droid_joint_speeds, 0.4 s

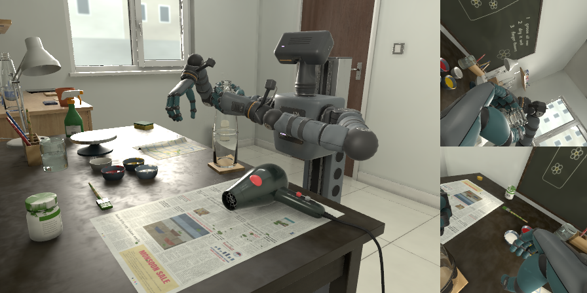R joints 97 64 -57 104 -85 89 -143, 438 -204 180, -5 25 -97, 98 20 0, 46, tips 15 17 124, 21 77 126, 4 78 125, -12 78 122, -27 80 109. L joints 90 46 -83 128 135 14 61, 350 -86 289, -35 -87 34, -93 37 0, 31, tips 14 -20 124, 21 -67 125, 4 -66 125, -12 -76 121, -27 -79 109. Torso joints 489. Camera 977 797 392, -54 -79 -28, -82 57 1

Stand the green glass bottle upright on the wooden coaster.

[0.00, 0.00, 0.00, 0.00, 0.00, 0.00, 0.00, 0.52, 0.000, 0.000, 0.000, 0.000, 0.000, 0.000, 0.000, 0.000, 0.000, 0.000, 0.000, 0.000, 0.000, 0.000, 0.000, 0.00, 0.00, 0.00, 0.00, 0.00, 0.00, 0.00, 0.52, 0.001, 0.022, 0.000, 0.000, -0.026, 0.000, 0.000, -0.025, 0.001, 0.000, -0.023, 0.000, 0.000, -0.021, 0.000, 0.000]
